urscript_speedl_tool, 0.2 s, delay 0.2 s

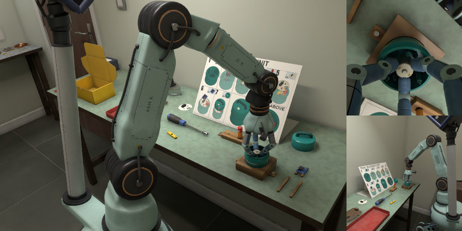R 219 614 788, 0 100 -2, -82 1 57, 20, tips 0 -18 146, 16 9 147, -16 9 146. Base. Camera 687, -5 50 87, 99 10 0

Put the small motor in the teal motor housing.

speedl(in_tool([0.000, 0.000, 0.000, 0.00, 0.00, 0.00]), a=5)
rq_move(211)
set_thumb([0.000, 0.000, 0.000])
set_index([0.000, 0.000, 0.000])
set_middle([0.000, 0.000, 0.000])
set_base([0.000, 0.000, 0.00])
